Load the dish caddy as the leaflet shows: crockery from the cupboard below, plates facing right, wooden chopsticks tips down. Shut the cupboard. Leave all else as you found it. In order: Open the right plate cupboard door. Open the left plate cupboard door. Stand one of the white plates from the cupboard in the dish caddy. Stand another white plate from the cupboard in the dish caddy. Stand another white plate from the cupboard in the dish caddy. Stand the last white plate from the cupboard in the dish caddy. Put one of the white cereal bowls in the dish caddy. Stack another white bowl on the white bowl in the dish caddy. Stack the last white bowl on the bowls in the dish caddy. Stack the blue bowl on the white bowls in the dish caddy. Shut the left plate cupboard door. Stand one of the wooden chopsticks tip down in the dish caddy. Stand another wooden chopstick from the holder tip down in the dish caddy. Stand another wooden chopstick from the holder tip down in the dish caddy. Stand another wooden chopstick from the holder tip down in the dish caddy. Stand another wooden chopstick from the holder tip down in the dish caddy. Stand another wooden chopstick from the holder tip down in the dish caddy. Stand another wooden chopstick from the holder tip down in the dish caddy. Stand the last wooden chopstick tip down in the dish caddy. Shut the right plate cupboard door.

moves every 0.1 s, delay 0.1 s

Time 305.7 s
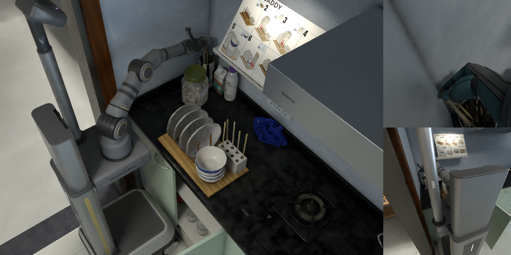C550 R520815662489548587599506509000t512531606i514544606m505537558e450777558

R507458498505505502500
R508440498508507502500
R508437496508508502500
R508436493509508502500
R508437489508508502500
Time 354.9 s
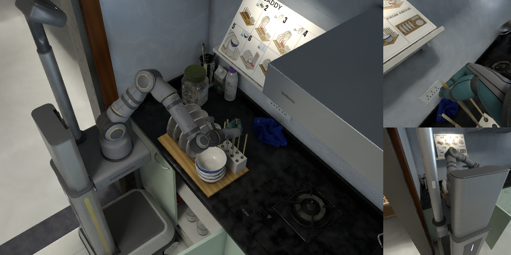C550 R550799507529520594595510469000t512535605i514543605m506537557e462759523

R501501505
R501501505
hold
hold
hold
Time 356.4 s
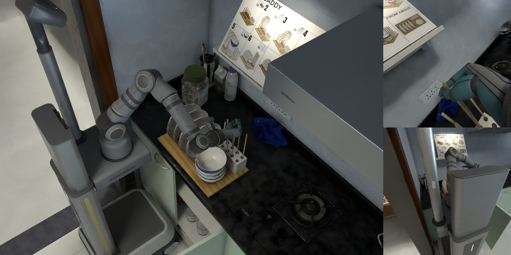C550 R550800507529520594595510469000t512535605i514543605m506537557e462759523

hold
R501499502
R502499502
R502500503
hold
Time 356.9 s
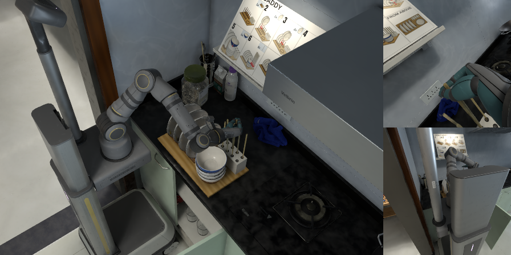C550 R551799508529520594595510469000t512535605i514543605m506537557e462759523

R501500502i501494498
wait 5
Rt501506498i501495498
Rt501505498m500500501
hold
hold
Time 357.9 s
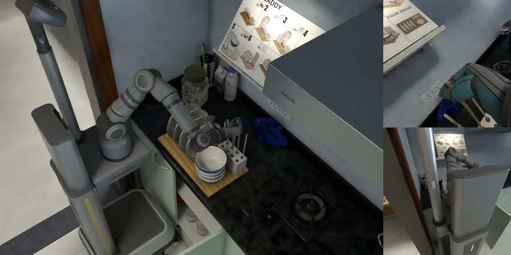C550 R551799508529520594595510469000t512535605i514543605m506537557e462759523

R501501503i501496499
R501503506t501504499e501502506
R502503509i501497499
R503502510t500503499
Rm500500501
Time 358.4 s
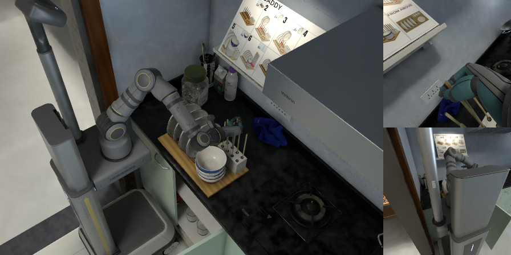C550 R551800510529520594595510469000t512535605i515543606m506537558e462759525

Rt501502499i500498499
R500499499m500500501
R499499496m500500501
R498499495t500502499
R498500495t500503499m500500501
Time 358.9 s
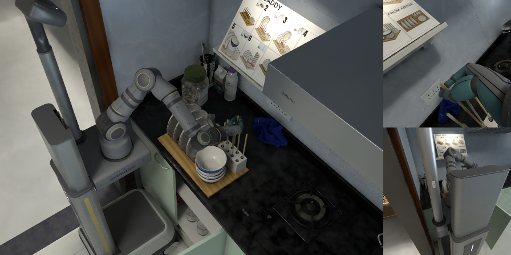C550 R551800511529520594595510469000t512534604i515544605m506537559e462759525

R499500496
hold
hold
Rt501503500i500497499
Rt501504500i500496499
hold
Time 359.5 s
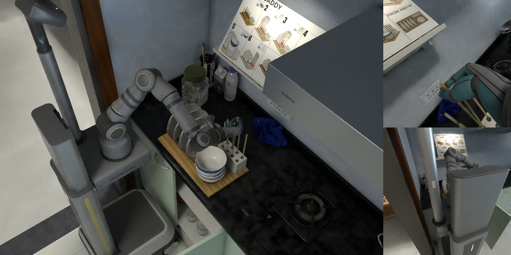C550 R551800509529520594595510469000t512534604i514544605m505537560e462759525

Rt501506498i501494498
Rt501507498i501493498m500500499
Ri501492498m500500498
hold
Rm500500498
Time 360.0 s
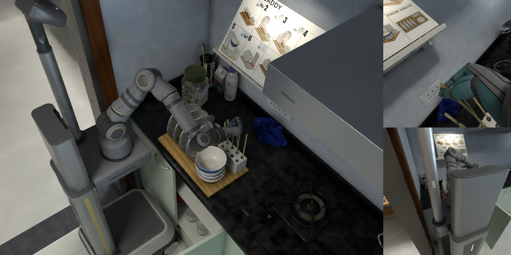C550 R551800509529520594595510469000t512535605i514543606m506537558e462759525

R500500498
R500500497
R499500496
hold
hold
